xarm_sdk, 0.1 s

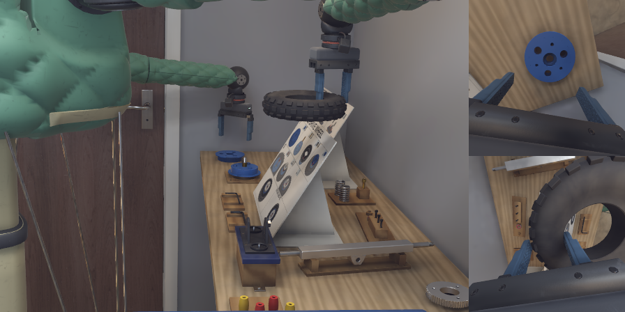R 641 -231 355, 1 0 -100, -96 27 -1, 56. L 889 532 88, 0 0 -100, -40 92 0, 110. Base. Camera -413 -1347 591, 55 80 -25, 83 -56 3
right.set_servo_cartesian([640.9, -230.7, 354.9, -179.4, 0.0, -105.9])
right.set_gripper_position(430)
left.set_servo_cartesian([889.4, 531.8, 87.7, 180.0, -0.2, -156.4])
left.set_gripper_position(850)
base.move(0.0, 0.0, 0.0)

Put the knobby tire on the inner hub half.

right.set_servo_cartesian([661.1, -182.3, 357.5, -179.9, -0.2, -106.9])
right.set_gripper_position(352)
left.set_servo_cartesian([889.4, 532.1, 87.7, 180.0, -0.1, -156.4])
base.move(0.0, 0.1, 0.0)
